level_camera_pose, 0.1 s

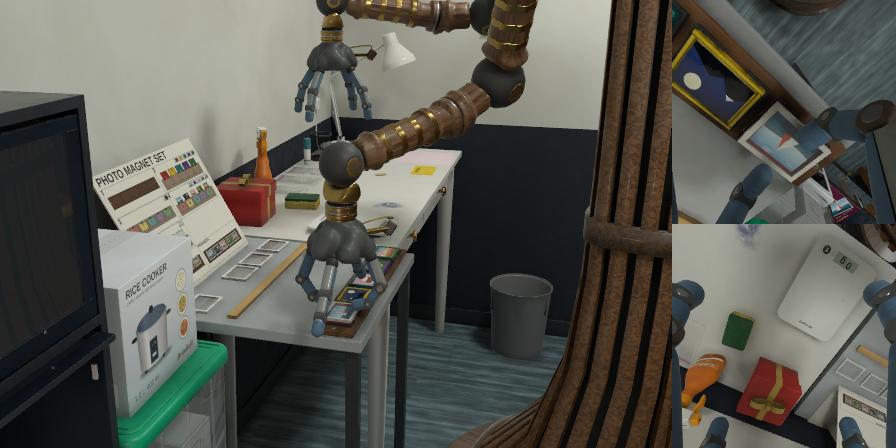R -11 329 2039, 0 100 0, -53 0 -85, 195, tips 0 -110 179, 109 0 179, 0 109 179, -109 0 179. L 9 597 1347, 0 100 0, 96 0 -29, 41, tips 0 30 163, 145 0 159, 0 -30 163, -144 0 159. Base. Camera 631, 0 30 95, 100 0 0
R497582760500600500447500415195t500500500i500500500m500500500r500500500 L502649587500600500596500471041t500500500i500500500m500500500r500500500 B500500500

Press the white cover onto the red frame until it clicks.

L503651587500600500596500471041t500500499i502500499m500500499r497500498
